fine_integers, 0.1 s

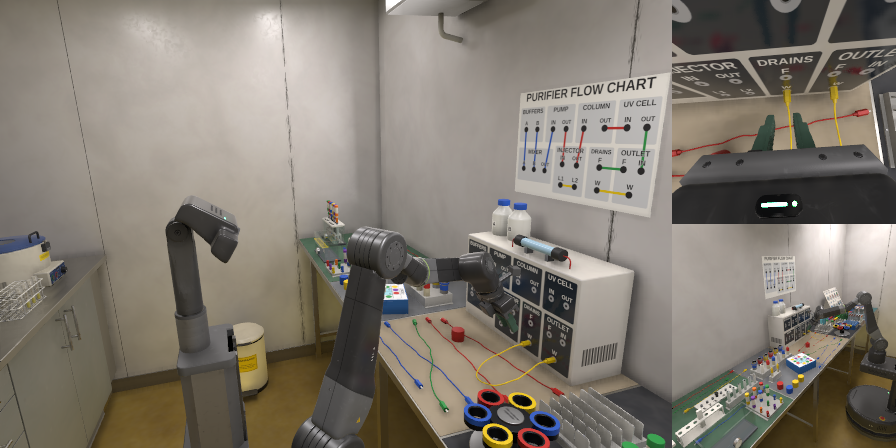R 658 184 115, 51 0 -86, 0 -100 0, 26. Base. Camera -92 -683 683, 26 94 -23, 96 -28 -4
65827,18445,11455,30279,-11,8360,2571,0,0,0

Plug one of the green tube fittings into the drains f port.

62930,20807,15500,30534,1671,8359,2625,0,0,0
